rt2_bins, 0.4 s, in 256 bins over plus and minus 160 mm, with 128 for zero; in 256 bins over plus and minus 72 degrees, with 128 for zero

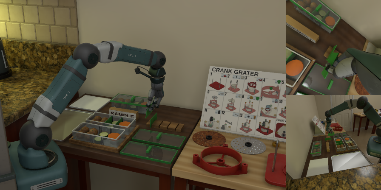R 595 109 108, -50 -30 -81, 71 40 -58, 0, tips 36 52 115, 20 44 119, 5 40 64. Base. Camera -136 -1217 797, 43 82 -38, 89 -46 -1

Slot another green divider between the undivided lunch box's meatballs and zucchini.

0 55 129 130 129 125 128 255 128 128 128 128 128 128 128 128 128 128 128 128
